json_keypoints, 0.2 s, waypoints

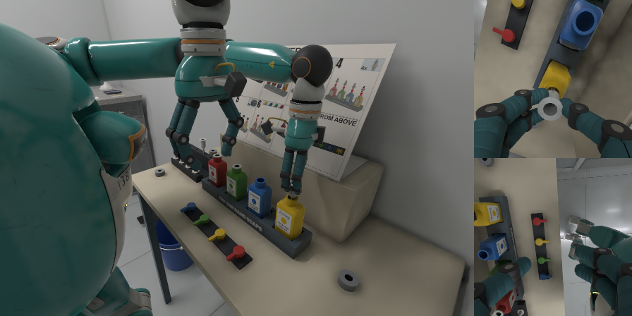R 294 -122 275, -1 0 -100, -96 -29 1, 49, tips 0 -33 145, 12 32 147, -12 32 146. L 481 -116 165, -3 -4 -100, 78 62 -5, 9, tips 0 14 146, 12 -13 147, -12 -13 147. Base. Camera 210 -440 427, 34 83 -44, 92 -38 0
{"right": {"points": [295.2, -121.7, 395.3, 327.4, -111.6, 275.1, 261.6, -131.5, 275.5], "thumb": [0.0, -33.5, 145.5], "index": [11.5, 32.5, 146.7], "middle": [-11.5, 32.2, 146.4]}, "left": {"points": [484.8, -111.8, 284.5, 492.3, -107.3, 163.9, 469.3, -125.7, 165.4], "thumb": [0.0, 13.8, 145.6], "index": [11.5, -12.9, 146.9], "middle": [-11.5, -12.5, 147.0]}, "base": [0.0, 0.0, 0.000]}

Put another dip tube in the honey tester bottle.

{"right": {"points": [295.4, -121.5, 395.4, 327.6, -111.4, 275.2, 261.7, -131.3, 275.6], "thumb": [0.0, -33.0, 145.5], "index": [11.5, 32.0, 146.7], "middle": [-11.5, 32.5, 146.4]}, "left": {"points": [484.7, -111.7, 280.5, 488.6, -110.3, 160.2, 473.0, -122.7, 161.2], "thumb": [0.0, 8.8, 143.9], "index": [11.5, -8.3, 145.2], "middle": [-11.5, -8.2, 145.8]}}
